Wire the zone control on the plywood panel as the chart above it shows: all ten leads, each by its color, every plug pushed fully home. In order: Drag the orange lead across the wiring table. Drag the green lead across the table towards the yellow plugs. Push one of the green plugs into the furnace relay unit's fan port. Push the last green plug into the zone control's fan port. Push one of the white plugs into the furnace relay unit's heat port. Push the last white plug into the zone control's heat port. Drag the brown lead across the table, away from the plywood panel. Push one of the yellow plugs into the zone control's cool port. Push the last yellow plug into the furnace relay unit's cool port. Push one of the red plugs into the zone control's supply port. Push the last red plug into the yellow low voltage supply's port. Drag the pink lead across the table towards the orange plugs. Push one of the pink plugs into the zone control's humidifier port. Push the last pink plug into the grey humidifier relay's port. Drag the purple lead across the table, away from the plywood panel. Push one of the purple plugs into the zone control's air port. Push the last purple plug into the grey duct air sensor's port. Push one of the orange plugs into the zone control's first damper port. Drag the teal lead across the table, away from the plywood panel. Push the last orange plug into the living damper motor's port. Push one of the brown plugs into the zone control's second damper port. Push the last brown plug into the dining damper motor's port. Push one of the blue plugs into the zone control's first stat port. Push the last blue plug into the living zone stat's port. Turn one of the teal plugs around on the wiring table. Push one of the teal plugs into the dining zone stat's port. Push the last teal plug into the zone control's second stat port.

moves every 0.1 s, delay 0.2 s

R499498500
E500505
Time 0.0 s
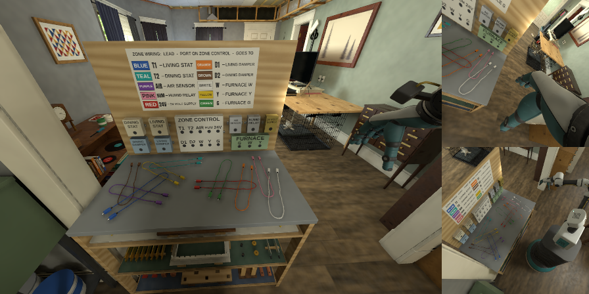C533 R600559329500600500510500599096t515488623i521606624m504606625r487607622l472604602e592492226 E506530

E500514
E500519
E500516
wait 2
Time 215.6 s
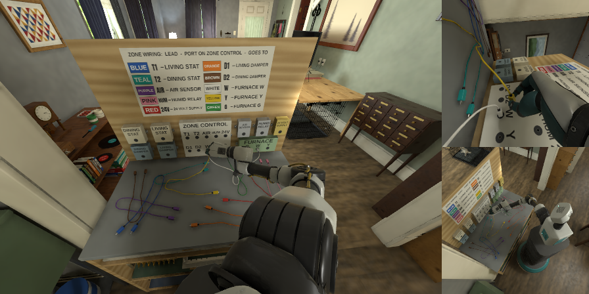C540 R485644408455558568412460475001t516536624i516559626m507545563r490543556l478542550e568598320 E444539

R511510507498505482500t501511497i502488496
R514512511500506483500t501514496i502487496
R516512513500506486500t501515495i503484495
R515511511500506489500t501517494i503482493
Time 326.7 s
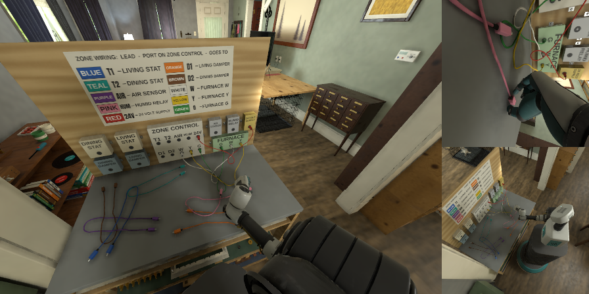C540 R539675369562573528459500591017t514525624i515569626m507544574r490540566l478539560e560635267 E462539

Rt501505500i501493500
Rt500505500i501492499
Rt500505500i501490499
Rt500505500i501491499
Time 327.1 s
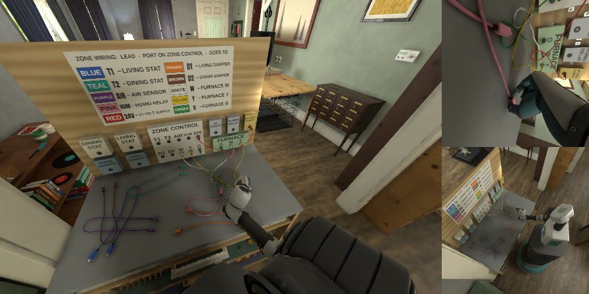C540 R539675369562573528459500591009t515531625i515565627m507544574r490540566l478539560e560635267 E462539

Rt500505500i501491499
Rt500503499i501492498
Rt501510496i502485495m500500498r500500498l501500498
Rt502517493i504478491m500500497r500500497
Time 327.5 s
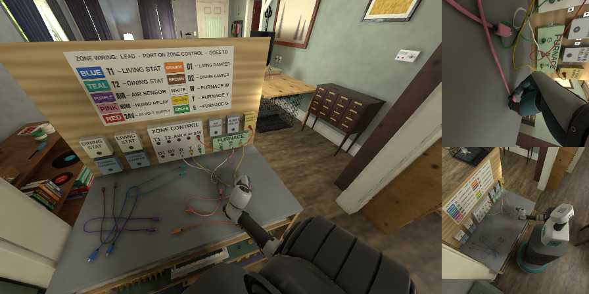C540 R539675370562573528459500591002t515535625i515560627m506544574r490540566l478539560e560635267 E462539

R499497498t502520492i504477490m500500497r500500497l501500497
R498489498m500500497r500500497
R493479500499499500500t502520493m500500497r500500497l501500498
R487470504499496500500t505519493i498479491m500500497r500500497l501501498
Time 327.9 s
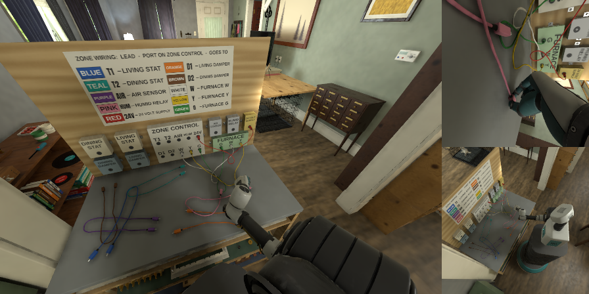C540 R539675369562573528459500591000t515536624i517558626m507544571r490540563l479539557e560635267 E462539

R477463510498491500500t508513496i495485494m500500497r500500497l500500498
R468462514498485500500t510508498i498489496m500500497l500500498
R462461518498482500500i501490496m500500497r500501497l500500498
R459462519498480500500t503510497m500500497l500501498
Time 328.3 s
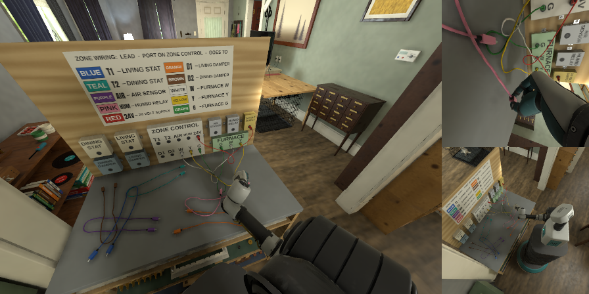C540 R534665371561574530455501589000t512536624i516558626m507544568r490540560l479540555e559635269 E462539

R460463519498480500500t500513496i502488496
R460463518498479501500t499514495i502485495m500501498r500501499l500501499
R461463517499479501500t500516494i503483494l500501499
R461464516500479501500t500518494i503481493r500501499
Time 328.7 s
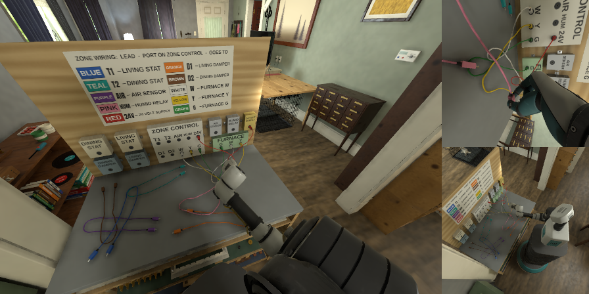C540 R520651378552574542434504575001t518535624i516558626m507544564r490541557l479540552e552636278 E462539

R462467516500479500500t501519493i504479492r499501499l500501499
R462467516500479501500t501520492i504478491r499501499
R463468516500479501500
R463469516500480501500i500478490r500501500
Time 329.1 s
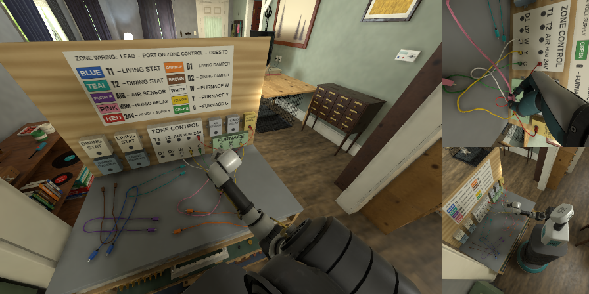C540 R505638385538575554416504554001t517536624i517558626m507545563r490542556l478542551e545633288 E462539

R463471516501480501500
R463474516501479501500
R464478517501479501500t506519493i498478490
R465482519501479501500
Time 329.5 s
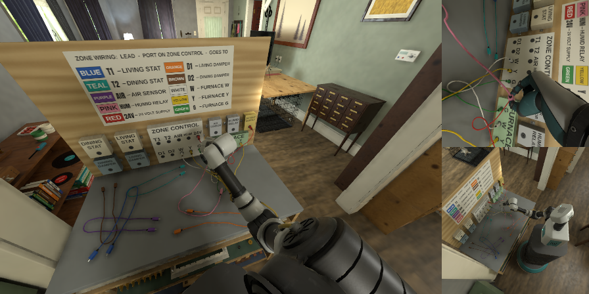C540 R490627392522575562405503530000t514537624i522557626m507545563r490543556l478542551e536629299 E462539

R465487520501479501500t509519493
R465491520501479502500i502479491
R466498518501479502500
R467505517501480502500t502521492
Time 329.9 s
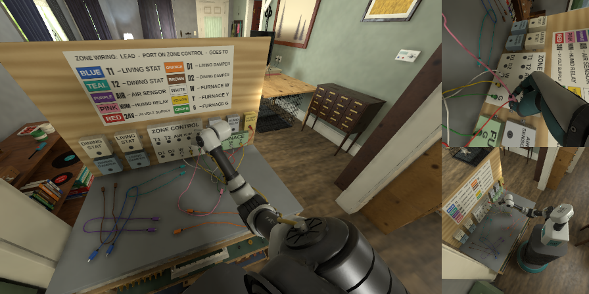C540 R476621400504575567400502503001t516535624i516557626m507545563r490543556l478542551e529622309 E462539

R472512516501482501500i494477489
R478517516500487501500t506520492i492477489
R486517515500493501500t510519493i495477489
R491516513t511520492i500478490
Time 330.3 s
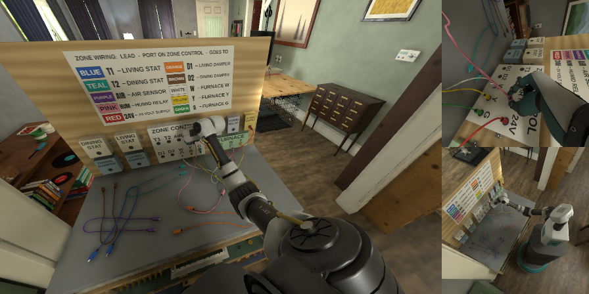C540 R463623407485574566403501477000t514537624i525556626m507545563r490543556l478542551e521614316 E462539

R496510508t507521492i502479492
Rt501519493i502483494
R500500499t496512496i500488496
Rt495509497i500489496
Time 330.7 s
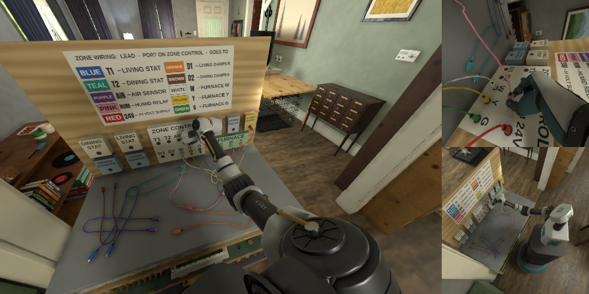C540 R459629413480574564404500471001t523535624i518557626m507545563r490543556l478542551e517609319 E462539

hold
Rt497510497
hold
hold
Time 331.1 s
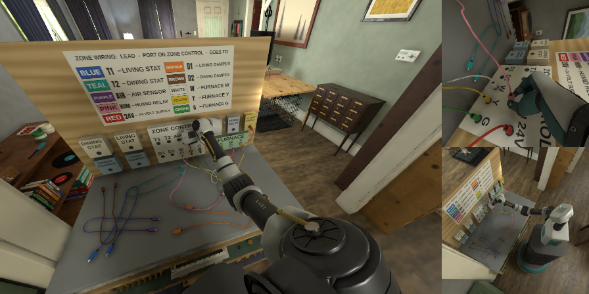C540 R459630413480574564404500471001t519535624i516558626m507545563r490543556l478542551e517609319 E462539

hold
R500497498
hold
R501497498
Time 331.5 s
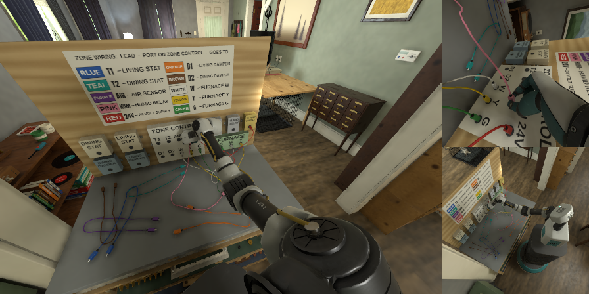C540 R459630413480574564404500471002t517535624i516558626m507545563r490543556l478542551e517609319 E462539

R501497498
hold
hold
hold
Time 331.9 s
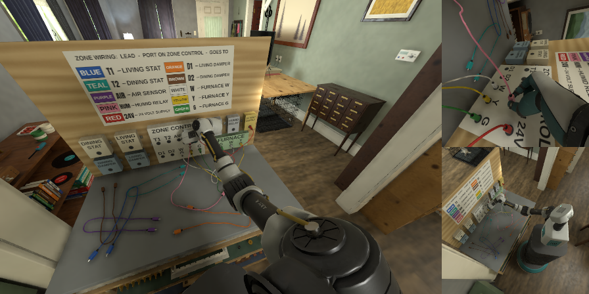C540 R459629413480574564404500471002t517535624i516558626m507545563r490543556l478542551e518609319 E462539

hold
hold
hold
hold
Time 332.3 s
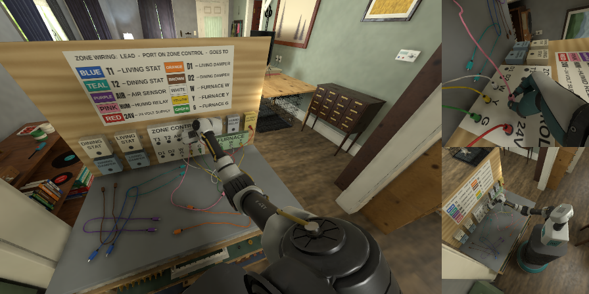C540 R459629413480574564404500471002t517535624i516558626m507545563r490543556l478542551e518609319 E462539

hold
hold
hold
hold
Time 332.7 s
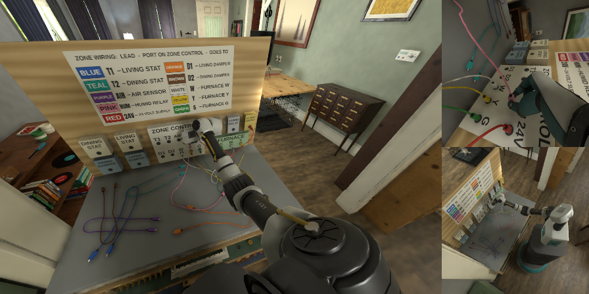C540 R459629413480574564404500471002t517535624i516558626m507545563r490543556l478542551e518609319 E462539

Rt499511497
hold
hold
hold
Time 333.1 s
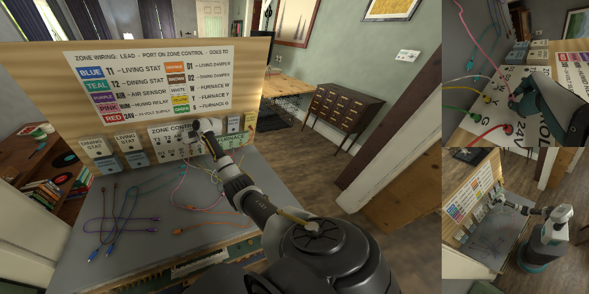C540 R459629413480574564404500471002t516535625i516558626m507545563r490543556l478542551e518609319 E462539

hold
hold
R499498501501496500500
R499498504502493500500t501513496i502488496
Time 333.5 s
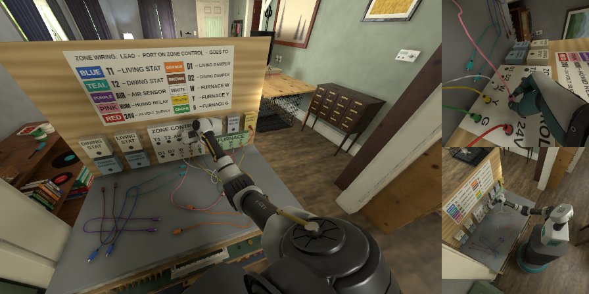C540 R459629413480574564404500471002t515535625i516558626m507545563r490543556l478542551e518609319 E462539

R499498507503491501500
R499498507502491501500
R499497506i502487496
R498497505
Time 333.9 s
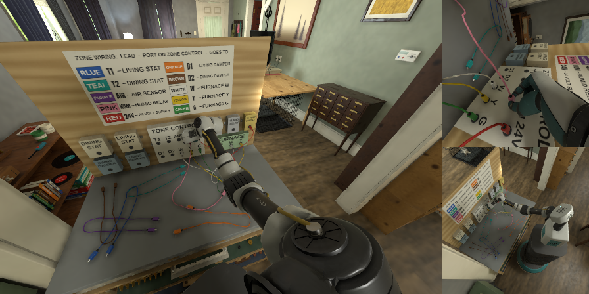C540 R458629415475573564407500464001t515535625i516558626m507545563r490543556l478542551e517606321 E462539

R497498505
R497498505
R498497505501499500500
R499497505501498500500
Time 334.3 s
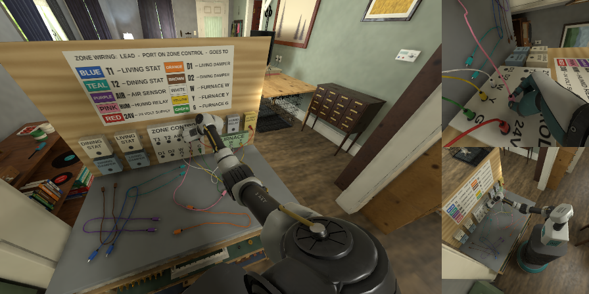C540 R457629417472572563409500459001t515535625i516558626m507545563r490543556l478542551e516602324 E462539

R499496505501497500500t501514495i502486495
R499497506500497500500t500516494i503484494
R498497505t499518493i503481492
R498498505500498500500t499520493i503478491
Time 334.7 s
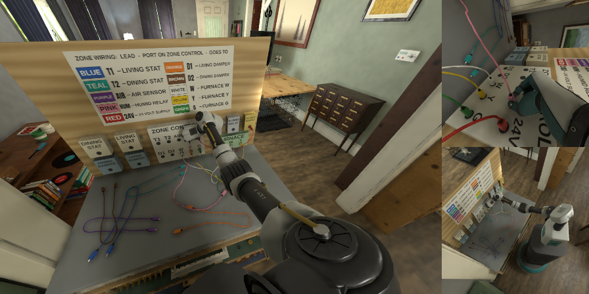C540 R457629420470572563410500457001t517535624i516558627m507545563r490543556l478542551e514598327 E462539

Rt499521492i503475490
Rt499523491i504473488
R499498503
hold
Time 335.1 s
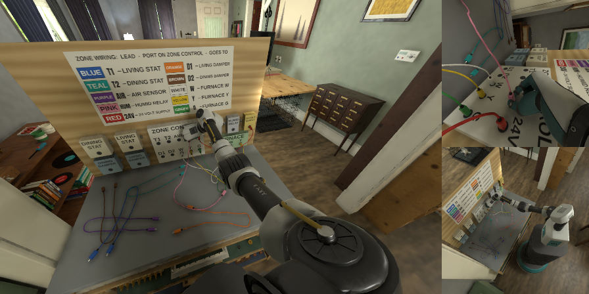C540 R456629421468572562411500454000t519537624i517559627m507545563r490543556l478542551e513593329 E462539

Rt497522491
hold
hold
R500498502501500500500
R501498501501499500500
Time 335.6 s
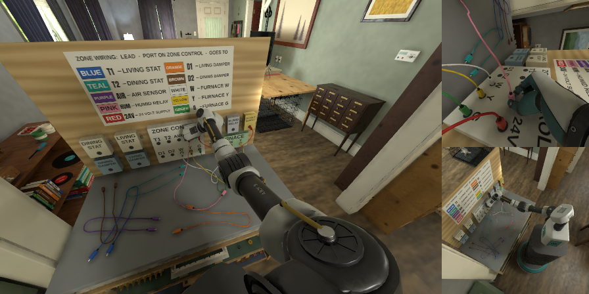C540 R457629421468572561411500454000t519537624i517559627m507545563r490543556l478542551e513593329 E462539

R501499502
R500499502501499500500
R499498503
R499498505
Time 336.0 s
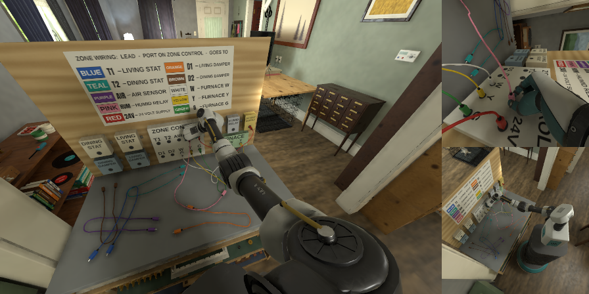C540 R457629421468572561412500453000t518537624i517559627m507545563r490543556l478542551e513593329 E462539

R498498506
R498498507
hold
hold
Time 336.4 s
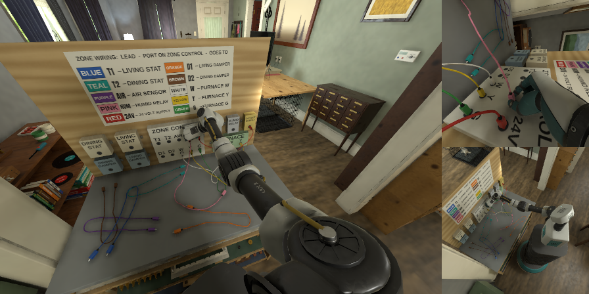C540 R457629422467572561412500453000t518537624i517559627m507545563r490543556l478542551e513591330 E462539

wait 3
Rt497521491i504472487
R499498502501500500500t498511496i502485495
R499498501t501500500i500499500
R500498499500500500500t500498500i500502500
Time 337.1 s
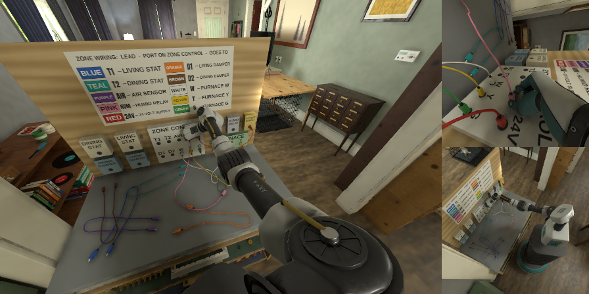C540 R457629423467572561412500453000t518537624i517559627m507545563r490543556l478542551e512589331 E462539

R500499496500500500500t499496500i499504499
R500498495t498489500i499510498m500500502r500499502l500499501
R501495495t498486500i499511498m500497504r500500504l501497503
R501491495t498492500i499506499m500499506r500499504l500499504
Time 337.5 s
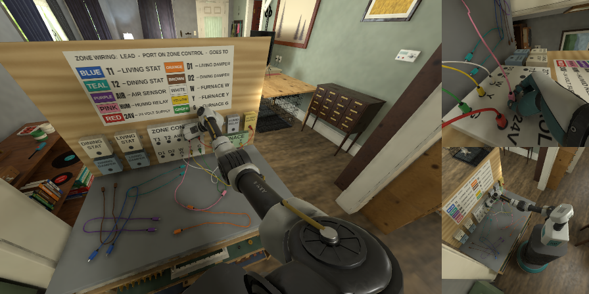C540 R457629422467572561412500453003t518535624i517562627m507545563r490543556l478542551e513591329 E462539

R503489494i499501500m500500506r500497504l500499503
R504488490t498499500m500500506r500497504l501499505
R505485487500500501500t499500500i500499500m500500505r500498504
R506483482i500499500m500500502r500500502l501500504
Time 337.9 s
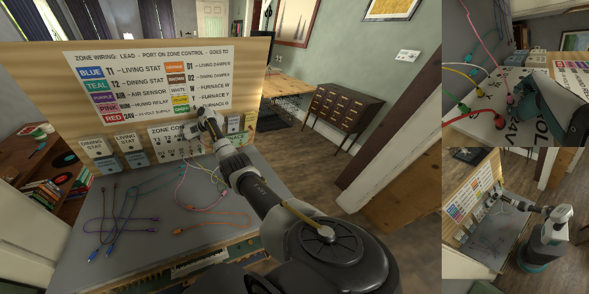C540 R457627421467572561412500453018t516524624i515571625m507544569r490541561l478540555e514593328 E462539

R506482478m499500502r500500502
R506483476t500501500r500501501l500500501
R505485476500500499500r500501501
R504489481
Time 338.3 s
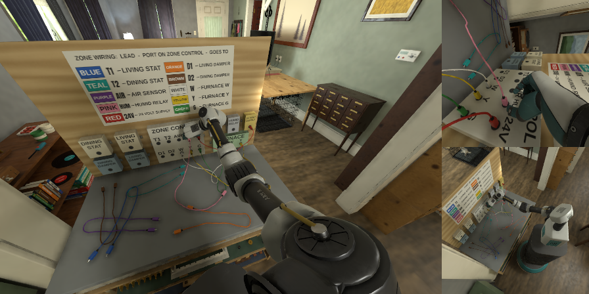C540 R460622415467572561412499453018t515523624i515570625m506543573r490540565l479539559e519601325 E462539

Rm500501500r500500501
R500497496
hold
hold
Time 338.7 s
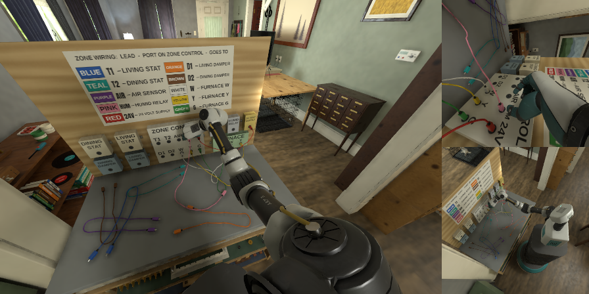C540 R461618408467572561412500453017t515524624i515570625m506543574r490540566l479539560e523606322 E462539

B500500501
B500500511
B500500529
B500500546
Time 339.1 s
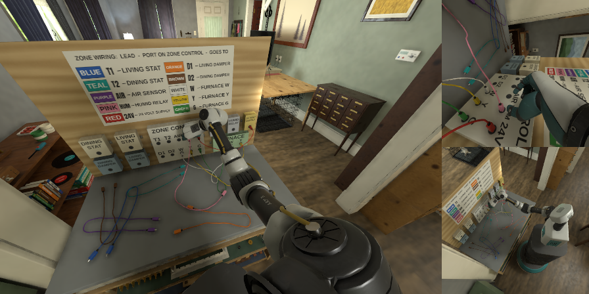C540 R461618408467572561412500453017t515524624i515570625m506544574r490540566l479539560e523606322 E462539

B500500553
B500500549
B500500536
hold
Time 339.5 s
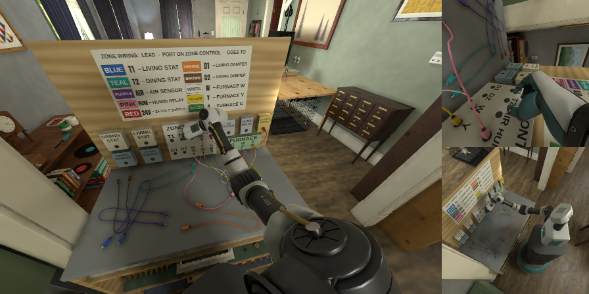C540 R461618408467572561412500453017t515524624i515570625m506544574r490540566l479539560e523606322 E462539

hold
hold
hold
hold
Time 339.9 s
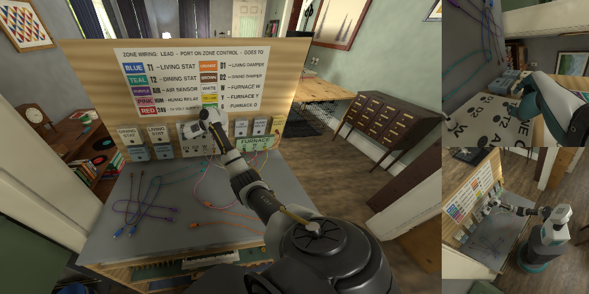C540 R461618408467572561412500453017t515524624i515570625m506544574r490540566l479539560e524606322 E462539

R500499498500501500500
R505503492500505499500
R512507486499510497500
R518511478498515497500
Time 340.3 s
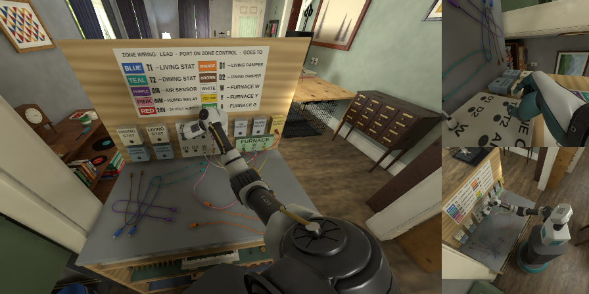C540 R461618408467572561412500453017t515524624i515570625m506544574r490540566l479539560e523606322 E462539

R521513473498519497500
R524515470499520497500
R525515469499520498500
R527517470499520498500
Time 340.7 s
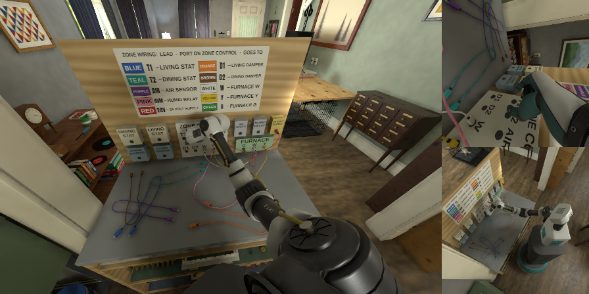C540 R468622402481574564405502469017t515524624i515570625m506544574r490540566l479539560e529616315 E462539

R528519470500520499500
R530522471500521499500
R532524471500521500500
R533524471500521500500
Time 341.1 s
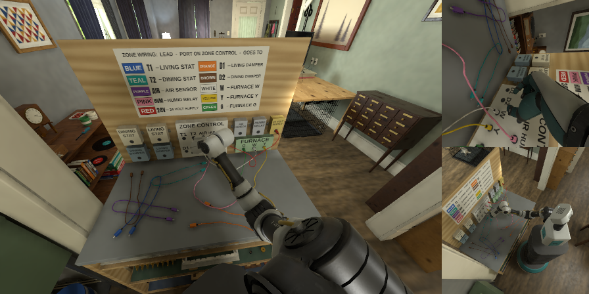C540 R478629391500575566400504495017t515524624i515570625m506544574r490540566l479539560e537627302 E462539

R534525470501520500500
R535526471501520500500
R536528471501520500500
R536529472501521500500
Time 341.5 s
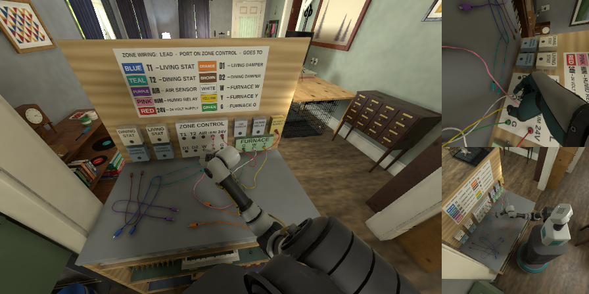C540 R492639380517575564403504522017t515524624i515570625m506544574r490540566l479539560e545634287 E462539

R536530472501521500500
R537531472501520501500
R536530472502519500500
R532529473502518500500
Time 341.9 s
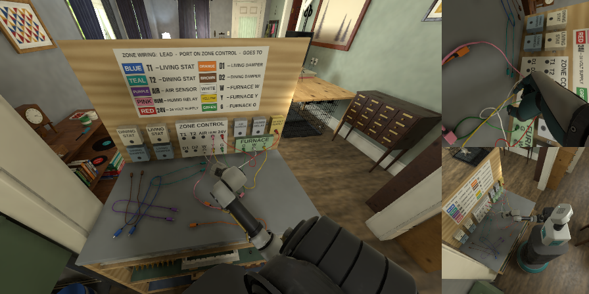C540 R506650369533575558412502547017t515524624i515570625m506544574r490540566l479539560e553637270 E462539

R527527475502517499500
R520522480502513499500
R513517485501509499500
R507510491501505500500
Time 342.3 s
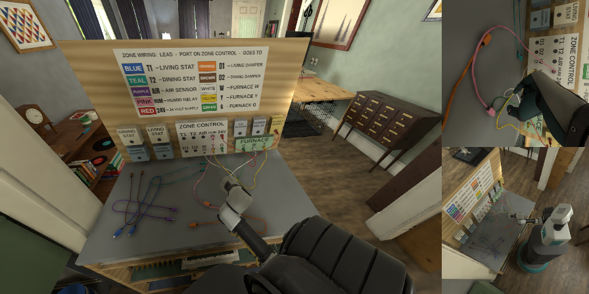C540 R519661359545574550426500567017t515524624i515570625m506544574r490540566l479539560e559637255 E462539

hold
hold
hold
hold
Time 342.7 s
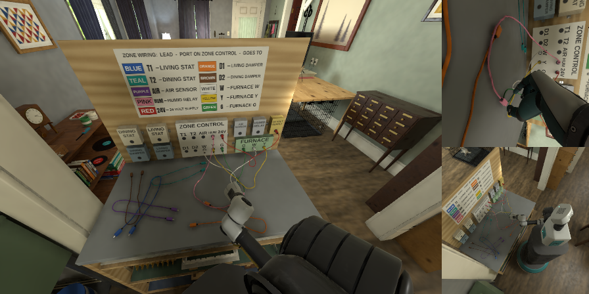C540 R524666355549573547432499573017t515524624i515570625m506544574r490540566l479539560e560636250 E462539

hold
hold
R498499501
R498500501
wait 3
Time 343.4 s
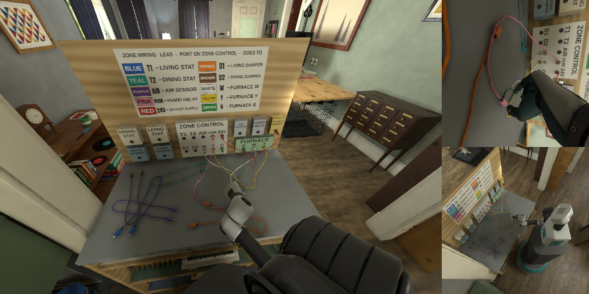C540 R523666355549573547432499573017t515524624i515570625m506544574r490540566l479539560e559636250 E462539

R502503503499500499500
R506507506
R508510508499499499500
R508511508
R507512507500499500500
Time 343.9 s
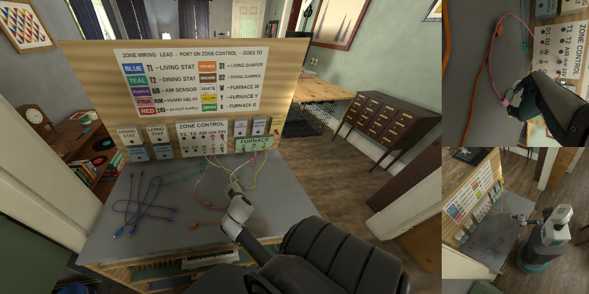C540 R524668356550573546432500573017t515524624i515570625m506544574r490540566l479539560e560636252 E462539

R505512505
R503510503
R501508502
R499504501
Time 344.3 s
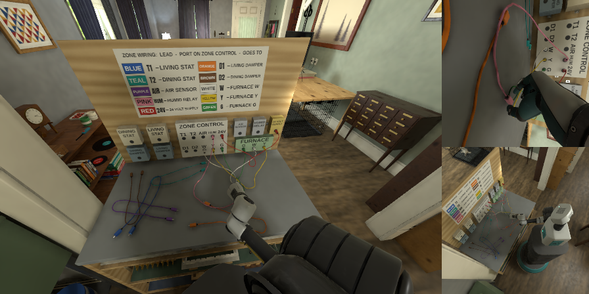C540 R527673359550573547431501572017t515524624i515570625m506544574r490540566l479539560e564635254 E462539

R499502501
R499502500
hold
hold
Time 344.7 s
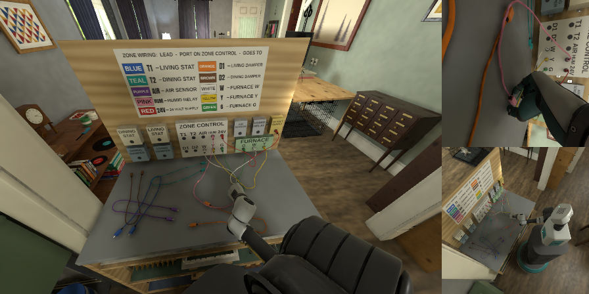C540 R528675360550573547431500572017t515524624i515569625m506544574r490540566l479539560e564635255 E462539

hold
hold
Rt500504500i500496500
hold
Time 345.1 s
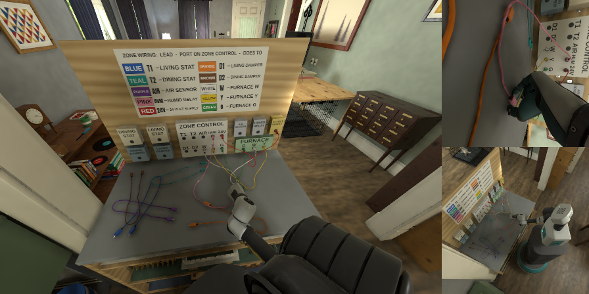C540 R528675360549573547431500572017t515524624i515569625m506544574r490540566l479539560e564635255 E462539

hold
Rt500503500i501496500
Rt500503500i501495500
Rt500503500
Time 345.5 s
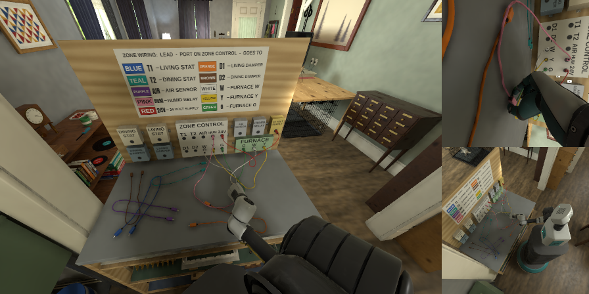C540 R528675360549573548431500572012t515528624i515568625m506544574r490540566l479539560e564635255 E462539

Rt500503500i501494500
Ri500498500
Rt499503500
Rt499503500i500499499
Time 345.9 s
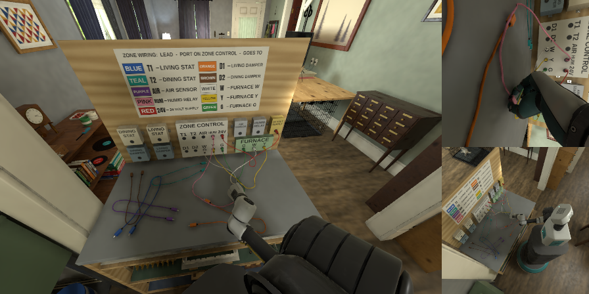C540 R528675360549573548431500572008t515532624i515566626m506544574r490540566l479539560e564635255 E462539

Rt500503500
Rt500503500
Rt500503500i500499500
Rt501501499i501497499
